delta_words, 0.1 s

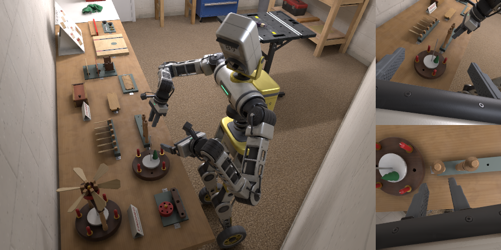R -128 942 1062, -30 94 -16, -45 1 89, 35. L -5 763 765, -56 47 68, 77 0 64, 110. Base. Camera 1101, 3 67 74, 100 -5 0

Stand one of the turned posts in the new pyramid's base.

R left 24 down 7 near 4 tipaway 1 cw 1 tipright 1 L near 1 B500500500
